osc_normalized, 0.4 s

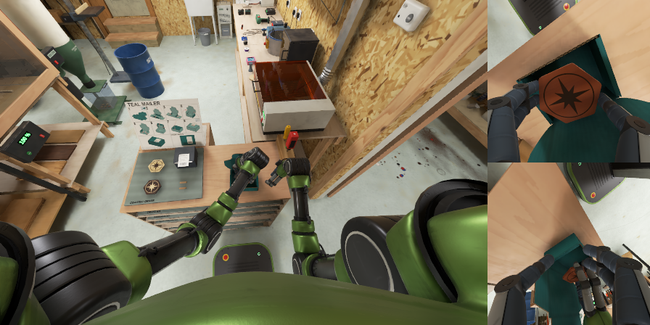R 459 -180 1006, 3 42 -90, -84 50 21, 43, tips 0 -31 145, 12 30 146, -12 30 146. L 506 -45 967, -1 -2 -100, 60 80 -2, 82, tips 0 50 146, 12 -49 147, -12 -49 147. Base. Camera 102 -7 1761, 52 -5 -85, -9 -100 0

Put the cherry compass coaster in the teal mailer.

[0.000, 0.000, 0.000, 0.000, 0.000, 0.000, 0.30, 0.000, 0.000, 0.000, 0.000, 0.000, 0.000, 0.000, 0.000, 0.000, 0.037, -0.005, -0.268, 0.003, 0.004, -0.039, -0.07, 0.000, 0.000, 0.000, 0.000, 0.000, 0.000, 0.000, 0.000, 0.000, 0.000, 0.000, 0.000]
